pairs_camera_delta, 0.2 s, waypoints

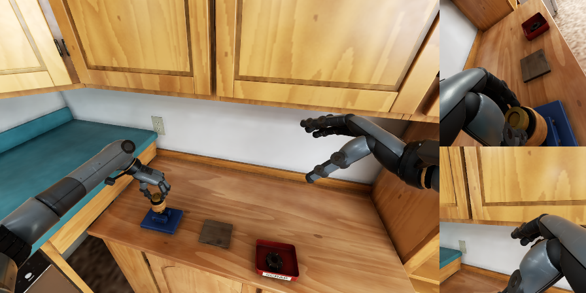R 177 5 368, -65 30 70, 20 -82 54, 96, tips 17 -13 122, 29 106 123, 6 107 125, -18 107 121. L -246 191 737, 0 83 56, -100 4 -6, 30, tips 16 -22 124, 26 -69 125, 6 -69 124, -13 -42 57. Base. Camera 722, 0 -83 -55

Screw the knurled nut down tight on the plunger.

R: position x=+0 y=+0 z=+0 rotation rx=+0.0 ry=-0.1 rz=+0.0 | L: position x=+0 y=-1 z=+0 rotation rx=-0.3 ry=+11.7 rz=+8.1 grip=+1 thumb thumb_x=+0 thumb_y=+1 thumb_z=+0 index index_x=+0 index_y=-1 index_z=+0 middle middle_x=+0 middle_y=-1 middle_z=+0 ring ring_x=+0 ring_y=+1 ring_z=+1
